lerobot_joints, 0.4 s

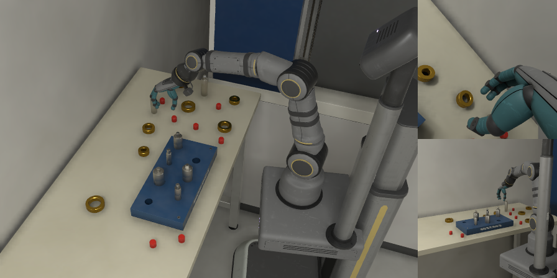R joints 18 8 -6 98 18 39 -27, 514 -152 129, 0 0 -100, 99 -12 0, 39, tips 13 13 104, 20 64 105, 5 65 105. Torso joints 415. Base. Camera 254 1010 1118, 7 -72 -69, -99 -12 2
{"j1.pos": 18.1, "j2.pos": 8.4, "j3.pos": -6.2, "j4.pos": 97.7, "j5.pos": 17.8, "j6.pos": 39.5, "j7.pos": -27.0, "grip.pos": 48, "thumb_x.pos": 12.6, "thumb_y.pos": 13.5, "thumb_z.pos": 104.3, "index_x.pos": 20.0, "index_y.pos": 64.3, "index_z.pos": 105.0, "middle_x.pos": 5.4, "middle_y.pos": 64.9, "middle_z.pos": 105.1, "t1.pos": 415.2, "forward.pos": 0.0, "left.pos": 0.0, "turn_left.pos": 0.0}

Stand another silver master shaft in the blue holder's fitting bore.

{"j1.pos": 24.4, "j2.pos": 27.0, "j3.pos": -8.0, "j4.pos": 73.5, "j5.pos": 22.1, "j6.pos": 45.9, "j7.pos": -30.3, "grip.pos": 48, "thumb_x.pos": 12.2, "thumb_y.pos": 13.4, "thumb_z.pos": 103.9, "index_x.pos": 20.0, "index_y.pos": 64.4, "index_z.pos": 105.0, "middle_x.pos": 4.9, "middle_y.pos": 65.3, "middle_z.pos": 105.2, "t1.pos": 415.2, "forward.pos": 0.0, "left.pos": 0.0, "turn_left.pos": 0.0}
